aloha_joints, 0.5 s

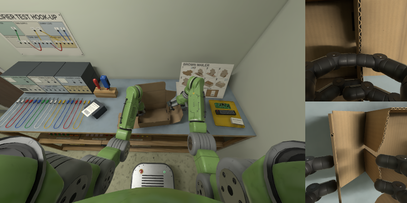R joints 4 -6 62 54 137 146 27, 515 -168 123, -3 24 -97, -11 96 24, 48, tips 19 -33 131, 18 32 131, -18 32 131, -18 -33 131. L joints -12 9 17 89 119 149 42, 500 113 66, 1 0 -100, -4 100 0, 0, tips 19 4 130, 18 -4 131, -18 0 129, -18 -8 115. Torso joints 793. Base. Camera 104 0 779, 58 1 -81, 2 -100 0
[-0.201, 0.152, 0.293, 1.545, 2.071, 2.604, 0.742, 0.00, 0.019, 0.004, 0.130, 0.018, -0.004, 0.131, -0.018, 0.000, 0.129, -0.018, -0.008, 0.115, 0.070, -0.108, 1.088, 0.938, 2.387, 2.541, 0.466, 0.38, 0.019, -0.033, 0.131, 0.018, 0.032, 0.131, -0.018, 0.032, 0.131, -0.018, -0.033, 0.131, 0.793, 0.000, 0.000, 0.000]

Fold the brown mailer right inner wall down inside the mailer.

[-0.200, 0.165, 0.257, 1.545, 2.087, 2.589, 0.751, 0.00, 0.019, -0.016, 0.115, 0.018, 0.025, 0.104, -0.018, 0.021, 0.108, -0.018, -0.013, 0.119, -0.128, -0.120, 1.122, 0.973, 2.377, 2.565, 0.655, 0.38, 0.019, -0.031, 0.131, 0.018, 0.032, 0.131, -0.018, 0.033, 0.130, -0.018, -0.031, 0.130, 0.792, 0.000, 0.000, 0.000]
